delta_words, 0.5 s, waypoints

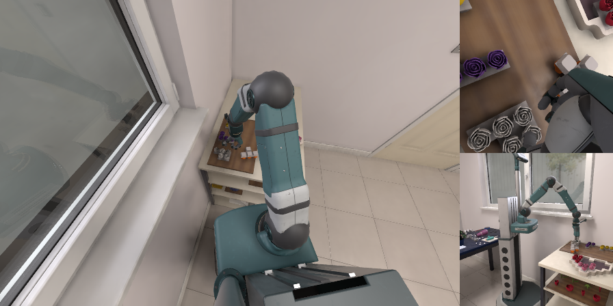R -8 719 527, -59 80 -11, 79 60 14, 23, tips 17 20 107, 17 74 107, 7 43 74. Base. Camera 805, 0 83 56, 100 0 0

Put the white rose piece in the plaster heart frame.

R left 4 down 48 cw 3 close 1t500501499i500499500m500500500 B500500500
